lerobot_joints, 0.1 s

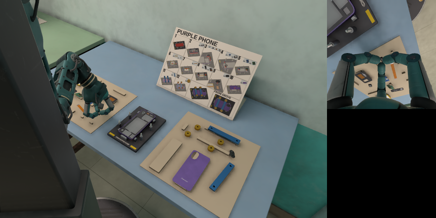R joints 0 -10 109 -40 -103 -90, 308 -70 50, 0 0 -100, 15 99 0, 7, tips 0 -12 136, 10 6 136, -10 6 136. Torso joints 805. Base. Camera -377 -244 719, 73 -10 -68, -8 -100 6
{"j1.pos": 0.2, "j2.pos": -9.9, "j3.pos": 109.4, "j4.pos": -40.4, "j5.pos": -102.8, "j6.pos": -89.5, "grip.pos": 5, "thumb_x.pos": 0.0, "thumb_y.pos": -12.2, "thumb_z.pos": 136.0, "index_x.pos": 10.4, "index_y.pos": 6.0, "index_z.pos": 135.9, "middle_x.pos": -10.2, "middle_y.pos": 5.9, "middle_z.pos": 136.3, "t1.pos": 804.6, "forward.pos": 0.0, "left.pos": 0.0, "turn_left.pos": 0.0}

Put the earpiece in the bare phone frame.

{"j1.pos": 13.8, "j2.pos": -7.9, "j3.pos": 108.9, "j4.pos": -40.1, "j5.pos": -95.3, "j6.pos": -100.9, "grip.pos": 0, "thumb_x.pos": 0.0, "thumb_y.pos": -8.0, "thumb_z.pos": 133.4, "index_x.pos": 5.5, "index_y.pos": 3.1, "index_z.pos": 132.6, "middle_x.pos": -4.6, "middle_y.pos": 3.1, "middle_z.pos": 132.7, "t1.pos": 804.5, "forward.pos": -0.2, "left.pos": 0.0, "turn_left.pos": 0.0}
